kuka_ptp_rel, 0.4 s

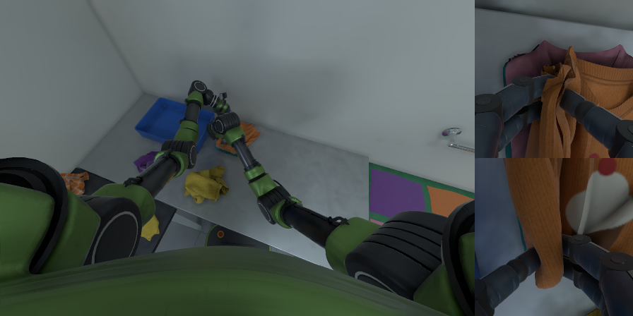R joints -36 23 88 16 -72 139, 568 134 76, 20 -6 -98, -31 -95 0, 4, tips 0 -16 145, 12 4 147, -12 6 147. L joints 2 41 52 60 -98 74, 709 101 74, 12 -36 -93, -28 -91 32, 3, tips 0 12 145, 12 -7 147, -12 -10 145. Torso joints 598. Base. Head 5 62. Camera 99 7 784, 46 4 -88, 9 -100 0

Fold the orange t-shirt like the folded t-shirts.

R: PTP_REL {A1 0.15, A2 0.00, A3 1.07, A4 0.34, A5 -1.22, A6 -0.29}
R: GRIP(0.0)
L: PTP_REL {A1 -0.14, A2 -0.53, A3 2.04, A4 0.20, A5 -0.24, A6 1.69}
L: GRIP(0.0)
